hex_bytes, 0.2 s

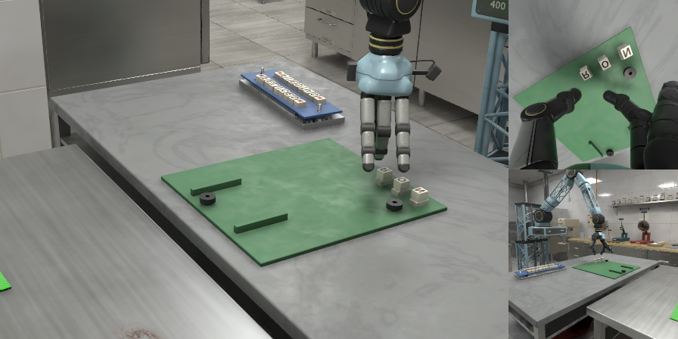R 241 602 1417, 0 100 0, -1 0 -100, 38, tips 0 -33 176, 30 120 161, 0 28 178, -30 119 162. Camera 702, 1 42 91, 100 -2 0

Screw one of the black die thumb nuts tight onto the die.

88E9CB80A811801720BF08008008008007FC80D800800800800800800
